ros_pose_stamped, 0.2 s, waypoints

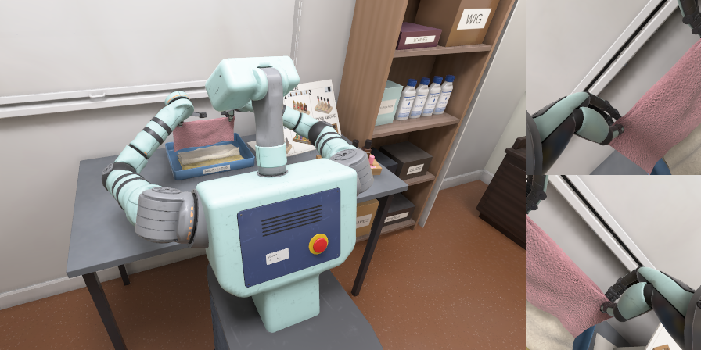R 710 -92 192, 35 0 -94, 94 0 35, 4, tips 14 29 104, 19 46 105, 8 45 106. L 709 104 192, 35 0 -94, -94 0 -35, 3, tips 14 -35 102, 20 -50 105, 3 -50 105. Base. Camera -396 251 707, 75 -34 -56, -39 -92 4
right_pose: {position: {x: 0.7099, y: -0.0922, z: 0.1924}, orientation: {x: 0.697, y: 0.696, z: 0.123, w: 0.125}}
right_gripper: {position: 0.0040}
right_thumb: {thumb_x: 0.0140, thumb_y: 0.0290, thumb_z: 0.1042}
right_index: {index_x: 0.0186, index_y: 0.0459, index_z: 0.1054}
right_middle: {middle_x: 0.0078, middle_y: 0.0453, middle_z: 0.1065}
left_pose: {position: {x: 0.7094, y: 0.1039, z: 0.1917}, orientation: {x: -0.694, y: 0.697, z: -0.126, w: 0.124}}
left_gripper: {position: 0.0025}
left_thumb: {thumb_x: 0.0141, thumb_y: -0.0350, thumb_z: 0.1024}
left_index: {index_x: 0.0204, index_y: -0.0501, index_z: 0.1050}
left_middle: {middle_x: 0.0032, middle_y: -0.0502, middle_z: 0.1053}
base: {forward: 0.0000, left: 0.0000, turn_left: 0.000}

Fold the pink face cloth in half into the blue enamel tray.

right_pose: {position: {x: 0.7196, y: -0.0939, z: 0.1898}, orientation: {x: 0.695, y: 0.694, z: 0.132, w: 0.135}}
right_gripper: {position: 0.0000}
right_thumb: {thumb_x: 0.0158, thumb_y: 0.0571, thumb_z: 0.0910}
right_index: {index_x: 0.0160, index_y: 0.0269, index_z: 0.0956}
right_middle: {middle_x: 0.0046, middle_y: 0.0329, middle_z: 0.1001}
left_pose: {position: {x: 0.7193, y: 0.1012, z: 0.1891}, orientation: {x: -0.693, y: 0.696, z: -0.136, w: 0.133}}
left_gripper: {position: 0.0000}
left_thumb: {thumb_x: 0.0162, thumb_y: -0.0574, thumb_z: 0.0909}
left_index: {index_x: 0.0168, index_y: -0.0325, index_z: 0.0969}
left_middle: {middle_x: 0.0041, middle_y: -0.0408, middle_z: 0.1007}
base: {forward: 0.0000, left: -0.0002, turn_left: 0.000}
